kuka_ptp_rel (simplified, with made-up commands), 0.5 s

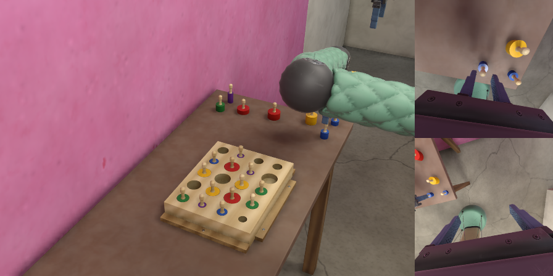R joints 106 59 -83 119 -73 103 -126, 635 -277 316, 0 0 -100, 14 -99 0, 110. L joints 108 34 -113 119 97 -72 88, 639 56 81, 0 0 -100, 13 -99 0, 34. Torso joints 524. Camera 157 1380 942, 49 -66 -57, -81 -59 -1

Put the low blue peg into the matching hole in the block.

L: PTP_REL {A1 -0.76, A2 0.10, A3 -0.38, A4 0.00, A5 -0.97, A6 0.42, A7 0.12}
